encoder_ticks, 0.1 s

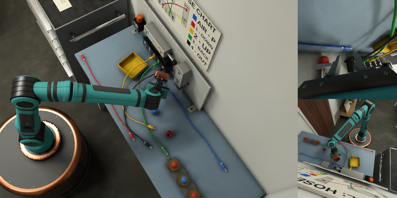R joints 41 11 99 50 60 -88, 728 -382 61, 65 31 -69, -43 90 0, 38. Camera 160 -844 1600, 28 27 -92, 72 -69 2
2513,2169,3169,2614,2728,1042,38

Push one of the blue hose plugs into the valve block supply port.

2490,2187,3164,2613,2708,1046,38
